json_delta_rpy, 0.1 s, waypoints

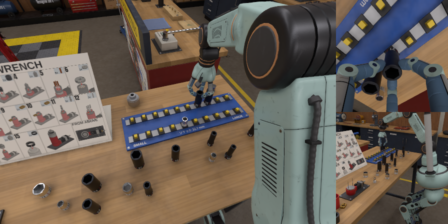R 509 -116 85, 1 0 -100, 95 31 1, 25, tips 0 -20 145, 19 10 145, -17 10 145. Base. Camera 52 185 565, 62 -21 -75, -32 -95 0

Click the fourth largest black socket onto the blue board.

{"arm": {"position": {"x": -0.1, "y": 0.0, "z": 1.9}, "rotation": {"roll": 0.0, "pitch": 0.0, "yaw": 0.1}, "grip": 0.07, "thumb": {"thumb_x": 0.0, "thumb_y": 21.5, "thumb_z": -10.9}, "index": {"index_x": -28.0, "index_y": -14.0, "index_z": -18.0}, "middle": {"middle_x": 26.0, "middle_y": -17.0, "middle_z": -18.0}}, "base": {"forward": 0.0, "left": -0.2, "turn_left": 0.0}}
